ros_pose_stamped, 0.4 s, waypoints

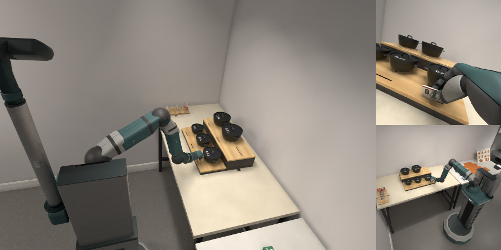R 329 -585 67, 45 -34 -83, -4 -93 36, 0, tips 15 40 125, 22 52 125, 5 53 125. Base. Camera -762 -131 1151, 78 -26 -57, -27 -96 7
pose: {position: {x: 0.3290, y: -0.5850, z: 0.0670}, orientation: {x: 0.955, y: 0.023, z: 0.233, w: 0.181}}
gripper: {position: 0.0000}
thumb: {thumb_x: 0.0153, thumb_y: 0.0396, thumb_z: 0.1245}
index: {index_x: 0.0215, index_y: 0.0525, index_z: 0.1250}
middle: {middle_x: 0.0046, middle_y: 0.0533, middle_z: 0.1254}
base: {forward: 0.0000, left: 0.0000, turn_left: 0.000}

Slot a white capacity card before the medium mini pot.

pose: {position: {x: 0.3278, y: -0.5926, z: 0.0589}, orientation: {x: 0.942, y: 0.026, z: 0.248, w: 0.225}}
thumb: {thumb_x: 0.0168, thumb_y: 0.0501, thumb_z: 0.1210}
index: {index_x: 0.0203, index_y: 0.0466, index_z: 0.1232}
middle: {middle_x: 0.0041, middle_y: 0.0491, middle_z: 0.1236}
base: {forward: -0.0005, left: 0.0000, turn_left: 0.000}
